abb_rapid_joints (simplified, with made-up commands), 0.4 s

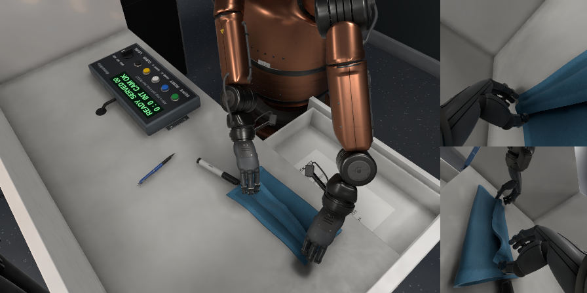R joints -32 101 8 46 -75 0 43, 502 345 779, 10 18 -98, 54 82 21, 36, tips 12 15 104, 18 63 106, 3 64 105, -10 64 102. L joints 27 68 -38 70 104 28 -108, 507 553 773, 1 0 -100, -95 -31 -1, 34, tips 12 -16 105, 17 -63 106, 3 -62 105, -11 -62 102. Torso joints 155. Camera 852 714 1542, -37 -52 -77, -78 62 -5
T_ROB_R: MoveAbsJ [-32.5,101.0,8.4,46.0,-75.5,0.4,42.8], v10, fine, tool0;
T_ROB_R: g_MoveTo 36.1;
T_ROB_R: Set_thumb [12.5,14.8,104.5];
T_ROB_R: Set_index [17.6,63.4,105.6];
T_ROB_R: Set_middle [3.2,63.6,105.5];
T_ROB_R: Set_ring [-10.5,63.6,101.9];
T_ROB_L: MoveAbsJ [27.1,67.7,-37.9,70.4,103.9,27.8,-108.4], v10, fine, tool0;
T_ROB_L: g_MoveTo 33.5;
T_ROB_L: Set_thumb [12.5,-16.3,104.7];
T_ROB_L: Set_index [17.3,-62.6,105.6];
T_ROB_L: Set_middle [3.3,-62.4,105.4];
T_ROB_L: Set_ring [-10.7,-62.0,101.7];
Set_torso [155.3];

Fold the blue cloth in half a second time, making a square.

T_ROB_R: MoveAbsJ [-39.9,101.4,-7.3,47.6,-62.9,-7.4,47.5], v200, fine, tool0;
T_ROB_R: g_MoveTo 35.1;
T_ROB_R: Set_thumb [12.5,15.8,104.5];
T_ROB_R: Set_index [17.2,64.0,104.9];
T_ROB_R: Set_middle [3.2,63.7,105.7];
T_ROB_R: Set_ring [-10.2,63.9,101.9];
T_ROB_L: MoveAbsJ [27.6,67.1,-36.8,73.5,115.0,29.4,-119.9], v40, fine, tool0;
T_ROB_L: g_MoveTo 33.0;
T_ROB_L: Set_thumb [12.2,-15.8,104.7];
T_ROB_L: Set_index [17.4,-61.9,105.3];
T_ROB_L: Set_middle [3.3,-63.0,105.4];
T_ROB_L: Set_ring [-10.8,-62.2,101.6];
Set_torso [156.4];
